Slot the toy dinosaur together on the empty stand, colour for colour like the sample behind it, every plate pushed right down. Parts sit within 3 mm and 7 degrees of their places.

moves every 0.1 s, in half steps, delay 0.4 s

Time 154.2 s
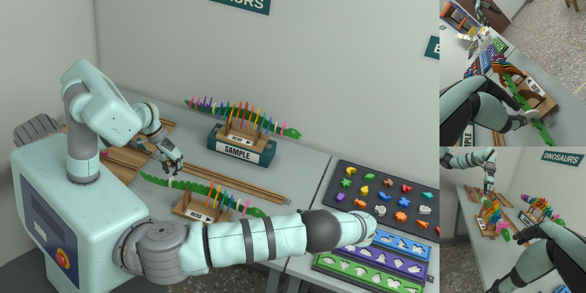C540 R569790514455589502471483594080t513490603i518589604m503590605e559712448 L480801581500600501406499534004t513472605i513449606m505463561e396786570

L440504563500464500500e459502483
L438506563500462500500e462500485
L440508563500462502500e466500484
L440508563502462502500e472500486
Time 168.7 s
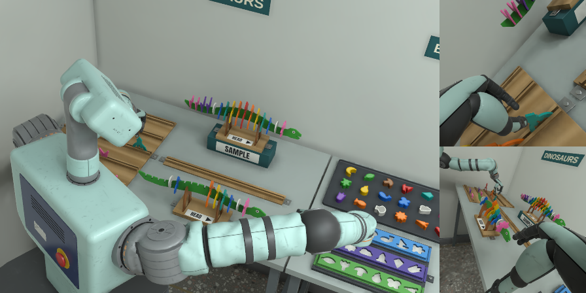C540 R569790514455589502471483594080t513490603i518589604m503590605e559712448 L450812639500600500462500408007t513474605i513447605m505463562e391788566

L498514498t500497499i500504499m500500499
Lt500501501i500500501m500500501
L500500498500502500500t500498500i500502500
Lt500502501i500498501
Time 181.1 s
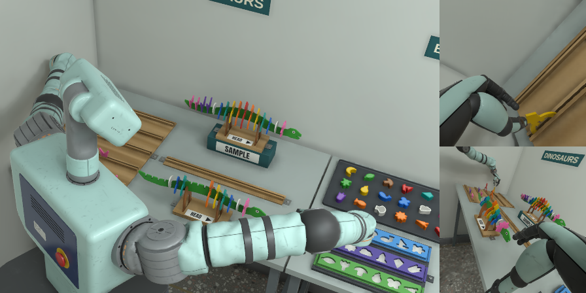C540 R569790514455589502471483594080t513490603i518589604m503590605e559712448 L399810685501600500462500408007t512475604i513447606m506463562e390757593

L501494494
hold
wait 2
L499502494
L499508494t500498500i500503500
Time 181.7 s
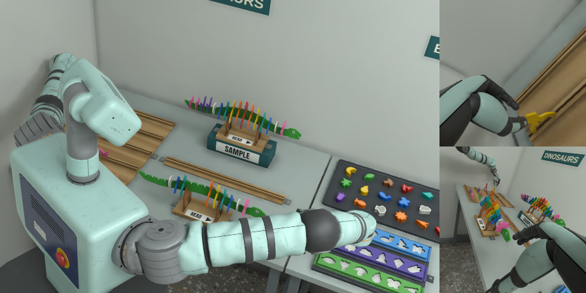C540 R569790514455589502471483594080t513490603i518589604m503590605e559712448 L399810685501600500462500408007t512475604i513447606m506463562e390757592

L499514496502500502500i500504499
L499520496t501494499i501506498m500500498
L499520496500500500500t501500500i500501500m499500500
L499512496t500497499i500503499m500500499
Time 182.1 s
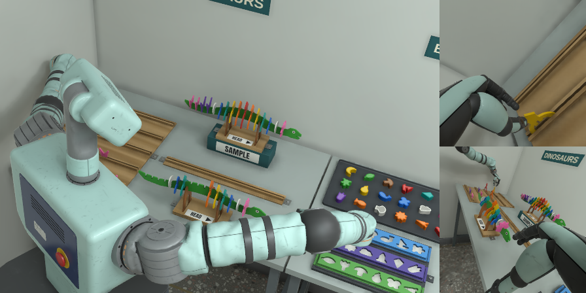C540 R569790514455589502471483594080t513490603i518589604m503590605e559712448 L399811685501600500461500408007t512475604i513447606m506463562e390758592

L499504496t500497499i500503499m500500498
Lt499500500i500499500m500500501
L499494496t500497500i500502500m499500500
Lt500501501i500497501m500500502
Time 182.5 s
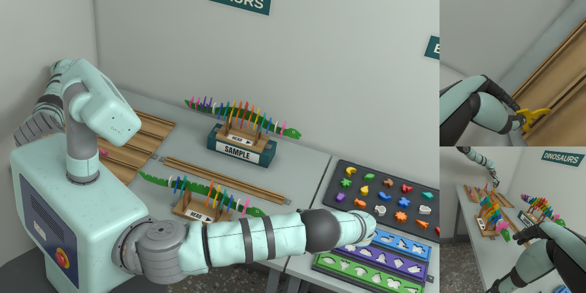C540 R569790514455589502471483594080t513490603i518589604m503590605e559712448 L399815685500600500461500408002t513471604i513451605m505463561e391757592

Lt500498501i500502501
Lt500497501i500502501
Lt500496500
Lt500495500i501505500
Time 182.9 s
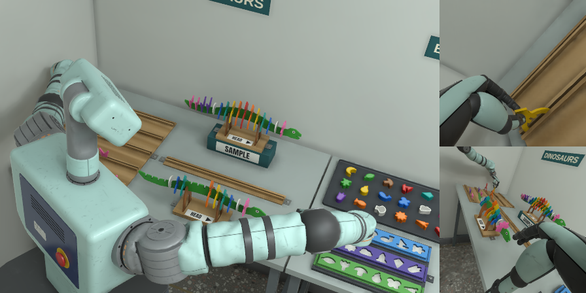C540 R569790514455589502471483594080t513490603i518589604m503590605e559712448 L399816685500600500462500408000t513469604i514453604m505464561e392756593

Lt500497499
Lt500495498i501507497m500500498
Lt501495498m500500497
Lt501491498i501508498
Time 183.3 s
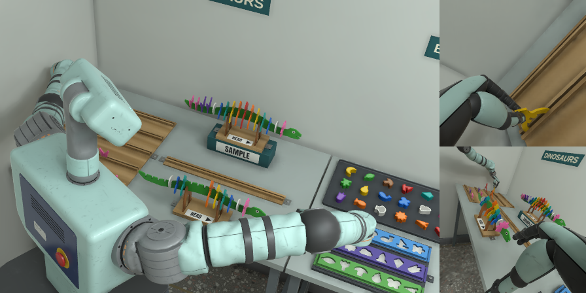C540 R569790514455589502471483594080t513490603i518589604m503590605e559712448 L399816685500600500461500408000t513468605i513453606m505463562e392757593

Li501507498m500500497
Lm500500497
L499494496
L499480496
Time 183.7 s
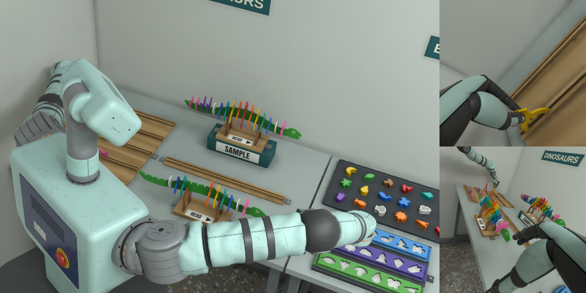C540 R569790514455589502471483594080t513490603i518589604m503590605e559712448 L399816685500600500462500408000t513468605i514455605m505463560e392757593

L501466496
L506456487500504500500
L517448476500508500500
L533446459500516500500
